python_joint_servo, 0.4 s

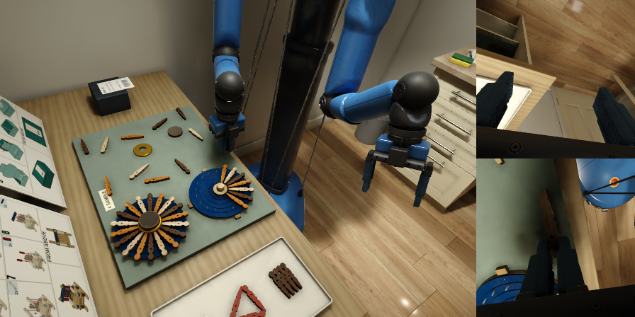R joints -40 -1 111 0 -110 -25, 343 6 57, 0 0 -100, -91 42 0, 11. L joints 45 -4 140 0 -112 -45, 325 460 201, 29 29 -91, -4 96 29, 94. Torso joints 723. Base. Camera 873 402 693, -59 -38 -72, -61 79 8
right.servo_j([-0.703, -0.010, 1.938, -0.001, -1.926, -0.437])
right.gripper.move(0.011)
left.servo_j([0.784, -0.078, 2.451, -0.001, -1.955, -0.786])
left.gripper.move(0.094)
torso.move(0.723)
base.move(0.000, 0.000, 0.000)

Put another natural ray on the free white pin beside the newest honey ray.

right.servo_j([-0.727, 0.233, 1.720, -0.001, -1.951, -0.436])
right.gripper.move(0.000)
left.servo_j([0.784, -0.079, 2.452, -0.001, -1.956, -0.786])
